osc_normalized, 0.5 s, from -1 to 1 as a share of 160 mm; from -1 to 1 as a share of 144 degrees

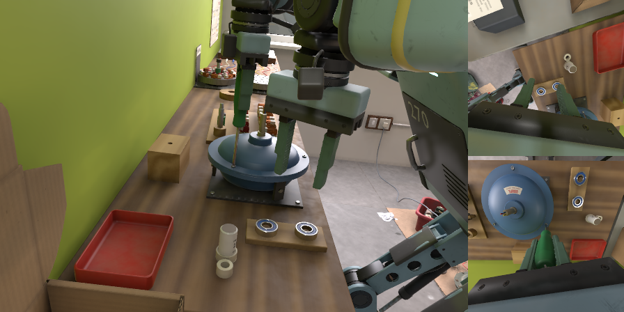R 488 53 210, 1 0 -100, -23 97 0, 27. L 400 268 183, 1 0 -100, 87 -50 1, 45. Base. Camera 484 689 387, 1 -91 -42, -99 -5 9

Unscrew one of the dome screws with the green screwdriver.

[-0.001, 0.000, 0.076, 0.001, 0.000, -0.043, 1.00, 0.000, 0.000, 0.000, 0.000, 0.000, 0.000, 0.19, 0.000, 0.000, 0.000]
